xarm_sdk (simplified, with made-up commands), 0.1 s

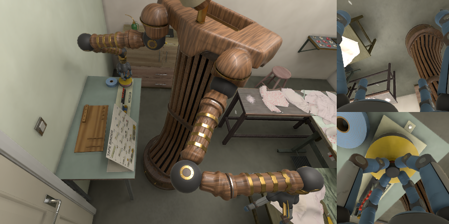R 11 -707 104, 0 0 -100, -56 83 0, 27, tips 0 -24 179, 22 -3 178, 5 23 178, -24 4 179. L 218 689 474, 0 0 -100, 94 -34 0, 195, tips 0 110 179, 110 0 179, 0 -110 179, -110 0 179. Base. Camera 734 451 1339, -48 -38 -79, -71 70 10
right.set_servo_cartesian([11.4, -706.8, 104.3, 179.9, 0.1, -146.1])
right.set_gripper_position(118)
right.move_thumb(0.0, -23.6, 178.5)
right.move_index(22.4, -3.4, 178.1)
right.move_middle(4.7, 23.2, 178.4)
right.move_ring(-23.8, 4.1, 178.6)
left.set_servo_cartesian([218.4, 688.8, 474.2, -180.0, 0.0, 70.0])
left.set_gripper_position(850)
left.move_thumb(0.0, 109.7, 178.8)
left.move_index(109.8, 0.0, 178.8)
left.move_middle(0.0, -109.8, 178.8)
left.move_ring(-109.8, 0.0, 178.8)
base.move(0.0, 0.0, 0.0)

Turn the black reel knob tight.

right.set_servo_cartesian([11.6, -706.7, 109.8, 179.9, 0.1, -146.2])
right.set_gripper_position(144)
right.move_thumb(0.0, -27.6, 177.9)
right.move_index(27.5, -1.8, 177.5)
right.move_middle(2.7, 27.7, 177.8)
right.move_ring(-27.8, 2.1, 178.1)
left.set_servo_cartesian([218.4, 689.0, 474.1, -180.0, 0.0, 70.0])
base.move(0.0, -0.1, 0.0)
